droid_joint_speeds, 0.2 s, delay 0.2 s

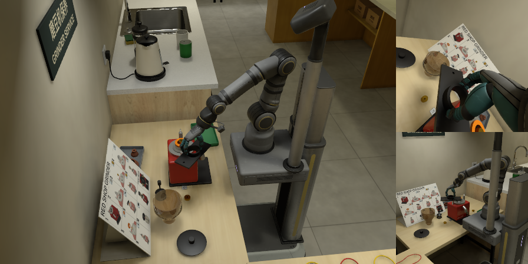R joints -9 -20 11 139 3 24 3, 369 132 255, -1 0 -100, 96 28 -1, 50, tips 12 8 105, 20 71 106, 6 71 105. Torso joints 508. Base. Camera 433 1270 1252, -6 -78 -62, -100 8 -1

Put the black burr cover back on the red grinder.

[-0.46, 0.68, -1.46, -0.69, 1.01, 1.10, -2.51, 0.56, 0.000, 0.000, 0.000, 0.000, 0.000, 0.000, 0.000, 0.000, 0.000, 0.000, 0.000, 0.000, 0.00]
